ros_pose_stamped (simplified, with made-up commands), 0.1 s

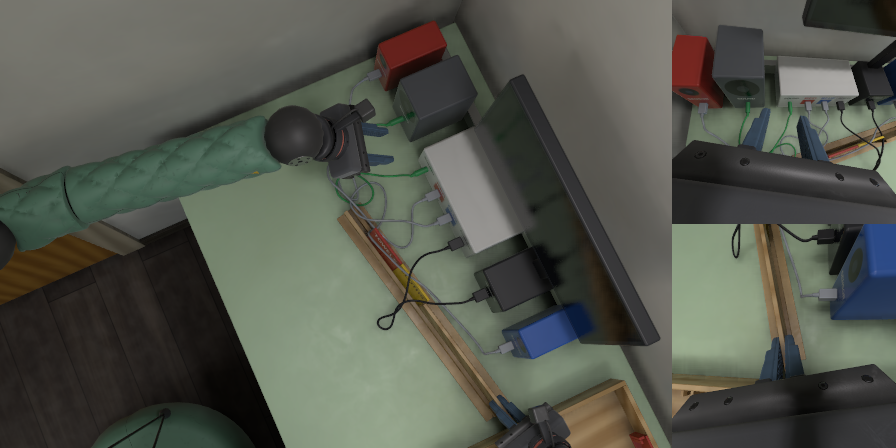R 618 -522 868, 28 52 -81, 88 -47 0, 5. L 926 -143 980, 41 -57 -71, -81 -58 0, 39. Base. Camera 597 -188 2133, 15 5 -99, 42 -91 2
right_pose: {position: {x: 0.6176, y: -0.5223, z: 0.8682}, orientation: {x: -0.816, y: -0.490, z: -0.264, w: 0.158}}
right_gripper: {position: 0.0055}
left_pose: {position: {x: 0.9261, y: -0.1433, z: 0.9799}, orientation: {x: 0.823, y: -0.422, z: 0.337, w: 0.176}}
left_gripper: {position: 0.0386}
base: {forward: 0.0000, left: 0.0000, turn_left: 0.000}

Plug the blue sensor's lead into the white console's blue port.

right_pose: {position: {x: 0.6181, y: -0.5210, z: 0.8679}, orientation: {x: -0.813, y: -0.494, z: -0.263, w: 0.160}}
right_gripper: {position: 0.0062}
left_pose: {position: {x: 0.9259, y: -0.1433, z: 0.9801}, orientation: {x: 0.823, y: -0.422, z: 0.337, w: 0.176}}
base: {forward: -0.0001, left: 0.0001, turn_left: 0.000}
